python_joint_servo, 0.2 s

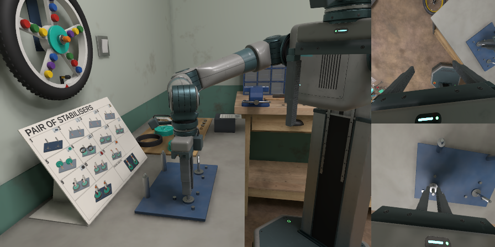R joints 75 13 -81 78 75 -93 107, 667 -19 58, 0 0 -100, -70 -72 0, 22. L joints 107 52 -89 107 104 -100 71, 563 301 304, 0 0 -100, 26 -97 0, 128. Torso joints 678. Base. Camera 978 519 442, -48 -83 -29, -86 51 -4
right.servo_j([1.317, 0.232, -1.406, 1.361, 1.305, -1.618, 1.875])
right.gripper.move(0.022)
left.servo_j([1.866, 0.906, -1.560, 1.868, 1.812, -1.747, 1.245])
left.gripper.move(0.128)
torso.move(0.678)
base.move(0.000, 0.000, 0.000)

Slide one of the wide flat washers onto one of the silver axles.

right.servo_j([1.309, 0.230, -1.409, 1.359, 1.297, -1.611, 1.875])
right.gripper.move(0.018)
